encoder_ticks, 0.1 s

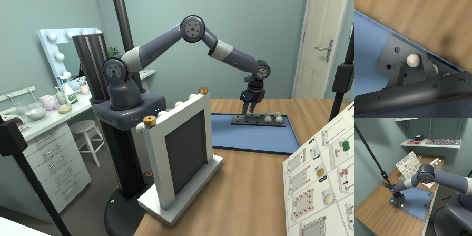R joints -40 75 44 14 68 -125, 483 422 47, -24 9 -97, 35 93 0, 38. Torso joints 580. Base. Camera 843 -413 454, -66 62 -43, 72 68 -12
1592,2905,2551,2206,2827,624,38,580,0,0,2048

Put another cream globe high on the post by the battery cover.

1589,2922,2551,2209,2810,622,38,580,0,0,2048
